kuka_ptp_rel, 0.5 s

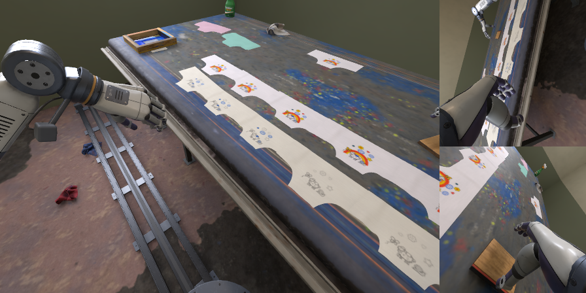R joints 48 66 -4 50 75 -85 -61, 524 -697 87, 9 -12 -99, 90 43 3, 96, tips 15 -17 120, 21 113 121, 4 112 122, -12 112 118, -29 110 99. L joints 53 54 -30 121 90 -81 -42, 484 189 132, 39 0 -92, -1 100 0, 50, tips 15 -14 124, 21 -79 125, 4 -79 126, -13 -80 122, -27 -82 110. Torso joints 550. Base. Head 0 49. Camera 128 0 458, 66 0 -75, 0 -100 0

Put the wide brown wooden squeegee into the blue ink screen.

R: PTP_REL {A1 2.77, A2 -1.31, A3 -0.65, A4 -9.85, A5 -2.96, A6 5.69, A7 -2.74}
R: SET_thumb({thumb_x 0.0, thumb_y 0.4, thumb_z 1.0})
R: SET_index({index_x 0.1, index_y -1.4, index_z 1.1})
R: SET_middle({middle_x 0.0, middle_y -1.0, middle_z 0.5})
L: GRIP(50.4)
